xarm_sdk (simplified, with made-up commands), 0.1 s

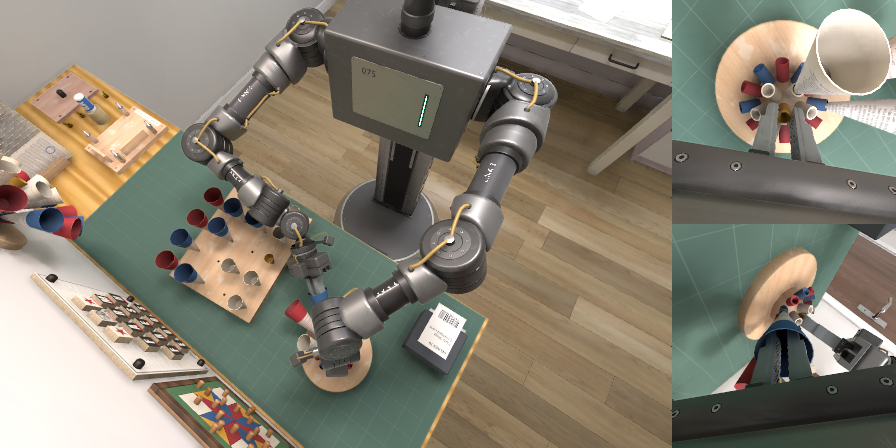R 584 31 96, 58 62 -52, -29 76 59, 10. L 677 126 82, 6 -8 -99, -85 -52 -1, 15. Base. Camera 665 191 925, -32 -25 -91, -49 87 -7
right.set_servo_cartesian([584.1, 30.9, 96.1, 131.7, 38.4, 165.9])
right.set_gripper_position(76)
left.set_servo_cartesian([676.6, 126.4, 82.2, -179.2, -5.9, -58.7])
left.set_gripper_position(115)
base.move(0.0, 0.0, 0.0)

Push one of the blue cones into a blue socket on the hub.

right.set_servo_cartesian([595.8, 41.6, 87.9, 131.7, 38.5, 165.7])
right.set_gripper_position(93)
left.set_servo_cartesian([674.3, 122.2, 79.1, -180.3, -5.9, -59.2])
left.set_gripper_position(73)
